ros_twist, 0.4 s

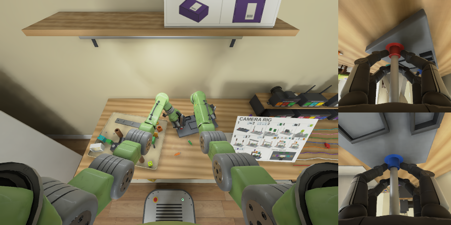R 636 -325 892, 2 -59 -81, 100 3 0, 24, tips 17 -21 147, 18 19 146, -18 7 143, -18 -7 142. L 562 -92 892, -21 -55 -81, 93 -36 0, 24, tips 20 19 146, 18 -21 147, -18 -7 143, -18 7 143. Base. Head 0 52. Camera 112 0 1623, 61 0 -79, 0 -100 0

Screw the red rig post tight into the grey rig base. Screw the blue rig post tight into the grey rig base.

right_twist: {linear: {x: 0.000, y: 0.000, z: 0.000}, angular: {x: 0.00, y: 0.00, z: 0.03}}
right_gripper: {position: 0.035}
right_thumb: {thumb_x: 0.001, thumb_y: -0.017, thumb_z: 0.001}
right_index: {index_x: 0.000, index_y: 0.017, index_z: 0.002}
right_middle: {middle_x: 0.000, middle_y: 0.036, middle_z: 0.010}
right_ring: {ring_x: 0.000, ring_y: -0.035, ring_z: 0.010}
left_twist: {linear: {x: 0.000, y: -0.002, z: 0.001}, angular: {x: 0.00, y: 0.00, z: 0.04}}
left_gripper: {position: 0.036}
left_thumb: {thumb_x: -0.002, thumb_y: 0.025, thumb_z: 0.003}
left_index: {index_x: 0.000, index_y: -0.016, index_z: 0.001}
left_middle: {middle_x: 0.000, middle_y: -0.038, middle_z: 0.009}
left_ring: {ring_x: 0.000, ring_y: 0.035, ring_z: 0.009}
cmd_vel: {linear: {x: 0.000, y: 0.000}, angular: {z: 0.000}}
head: {pan: 0.00, tilt: 0.00}
